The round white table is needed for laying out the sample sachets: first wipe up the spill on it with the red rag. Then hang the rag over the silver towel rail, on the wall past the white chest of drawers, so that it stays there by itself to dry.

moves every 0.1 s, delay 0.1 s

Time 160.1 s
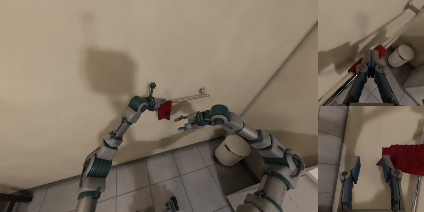C545 R529621336437572530462438569040e627615285 L508610374557547567582478446000e435626282 E483544

L497502504
L497500504
L497492502
L497482497500499500510
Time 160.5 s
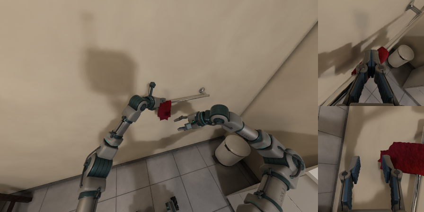C545 R529622336437572530462438569040e627615285 L507609375557547567581477447000e436624282 E483544

L495474484
L491473472500500500521
L487474463
L485474457500500500512
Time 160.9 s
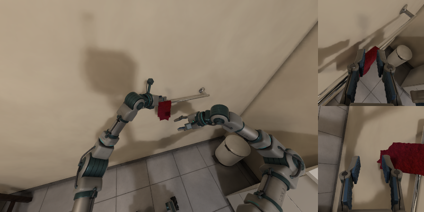C545 R529621336437571530462438569040e627615284 L504599365557547568582478447021e430622281 E483544

L485474455
L486475457500501500510
L489479465
L492485475
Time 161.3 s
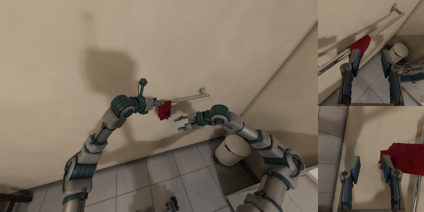C545 R529621336437571530462438569040e627615285 L498590349557547568582478447039e421620279 E483544

L496492486
L498496494
hold
hold
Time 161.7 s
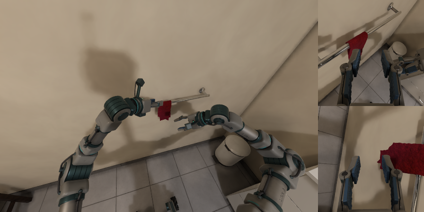C545 R529621336437572530462438569040e627615285 L497588345557547567582478447039e419619278 E483544

hold
hold
hold
hold
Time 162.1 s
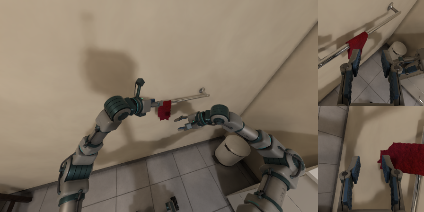C545 R529621336437572530462438569040e627615285 L497588345557547567582478446039e419619278 E483544

hold
hold
hold
hold
